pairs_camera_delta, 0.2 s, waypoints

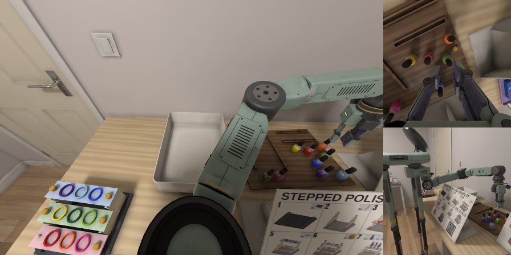R 585 45 502, 17 70 70, 90 17 -39, 23. Base. Camera 1348, 0 -69 -73

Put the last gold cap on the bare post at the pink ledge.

position x=+40 y=+15 z=+23 rotation rx=+0.3 ry=+0.2 rz=-0.9 | base forward=+0 left=+0 turn_left=+0.0
